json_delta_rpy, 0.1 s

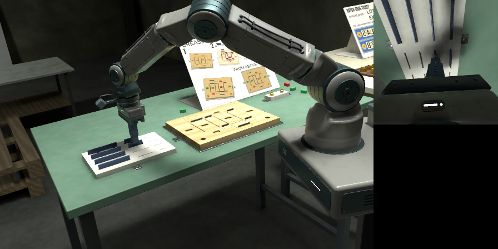R 611 -237 38, 0 0 -100, 36 -93 0, 1. Base. Camera 554 858 517, -10 -92 -38, -98 15 -10

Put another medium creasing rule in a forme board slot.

{"arm": {"position": {"x": 0.0, "y": 0.0, "z": 2.3}, "grip": 0.00}}
